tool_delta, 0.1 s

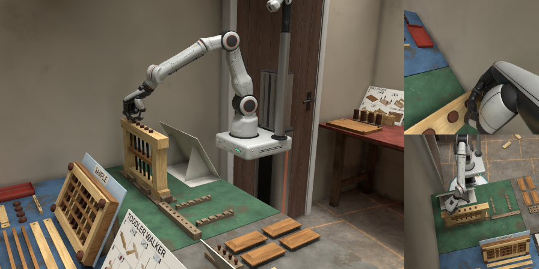R -361 504 1920, -2 100 0, -89 -1 46, 0, tips 24 57 153, 27 72 154, 9 62 95, -14 59 84, -30 58 76. Base. Camera 1595, 0 29 96, 100 0 0

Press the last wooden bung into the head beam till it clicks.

R498498511501499500500t501510496i501492498m500500496r500501496l500501497 B500500500
